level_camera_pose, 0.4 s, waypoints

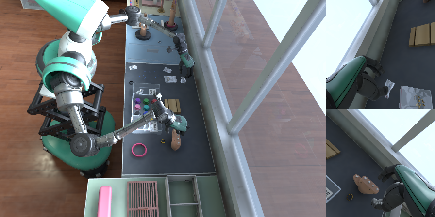R 184 901 589, 0 100 1, 97 0 25, 54, tips 15 12 124, 24 81 125, 7 81 125, -10 40 66, -21 39 60. L 274 988 1078, 0 100 -1, -72 1 70, 33, tips 15 -23 125, 24 -71 126, 7 -71 125, -10 -40 66, -22 -39 59. Base. Camera 1827, 11 78 62, 99 -14 0
R546725397500600501597500525054t500500500i500500500m500500500r500500500l500500500 L568747519500600499428501570033t500500500i500500500m500500500r500500500l500500500 B500500500

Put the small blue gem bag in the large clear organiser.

R546725397500600500597500525054 L573750521501600499428501570034
